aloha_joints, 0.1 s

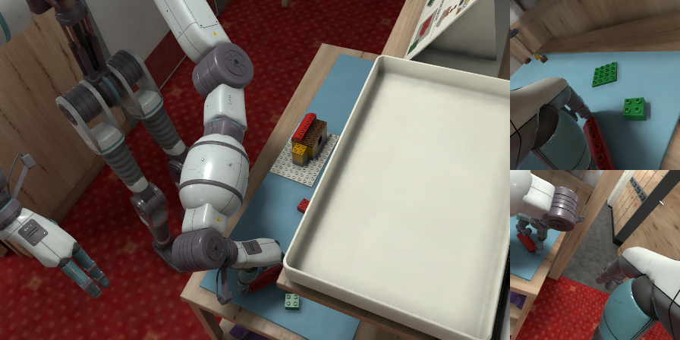R joints -32 66 30 136 49 -63 34, 428 -435 249, 1 1 -100, 100 1 1, 119, tips 21 -14 152, 30 130 154, 6 130 155. L joints 58 -9 -72 55 16 -107 124, 680 -168 33, 0 0 -100, -39 -92 0, 75, tips 21 7 153, 21 -122 155, 9 -54 93. Torso joints 567. Base. Camera 1047 -470 1096, -44 40 -80, 78 62 -12
[1.017, -0.163, -1.261, 0.961, 0.273, -1.876, 2.161, 0.63, 0.021, 0.007, 0.153, 0.021, -0.122, 0.155, 0.009, -0.054, 0.093, -0.565, 1.153, 0.531, 2.368, 0.863, -1.102, 0.595, 1.00, 0.021, -0.014, 0.152, 0.030, 0.130, 0.154, 0.006, 0.130, 0.155, 0.567, 0.000, 0.000, 0.000]

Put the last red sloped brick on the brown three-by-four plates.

[1.017, -0.163, -1.262, 0.961, 0.273, -1.876, 2.161, 0.59, 0.021, 0.003, 0.153, 0.021, -0.120, 0.155, 0.009, -0.054, 0.092, -0.565, 1.153, 0.531, 2.367, 0.863, -1.102, 0.594, 1.00, 0.021, -0.013, 0.152, 0.030, 0.130, 0.154, 0.006, 0.130, 0.155, 0.567, 0.000, 0.000, 0.000]
